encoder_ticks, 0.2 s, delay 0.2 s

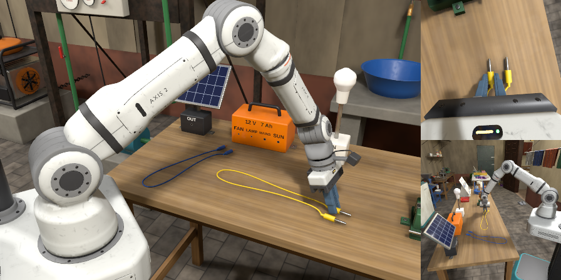R joints 0 55 91 -38 31 96, 685 -65 16, 16 -31 -94, -90 -44 0, 13. Torso joints 538. Base. Camera 26 -651 675, 40 78 -48, 89 -46 -2
2044,2670,3081,1621,2395,3140,13,538,0,0,2048

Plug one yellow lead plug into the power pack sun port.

2044,2630,3106,1635,2388,3068,0,538,0,0,2048
